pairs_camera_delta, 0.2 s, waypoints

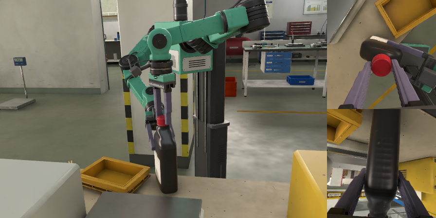R 0 114 893, 19 70 -69, 98 -10 17, 56. L 0 28 846, 4 96 29, -56 -22 80, 39. Camera 503, -4 -95 -29

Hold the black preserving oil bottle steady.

R: position x=+1 y=+0 z=+0 grip=-5 | L: position x=+0 y=+1 z=+0 rotation rx=+0.1 ry=-0.1 rz=+0.0 grip=-39
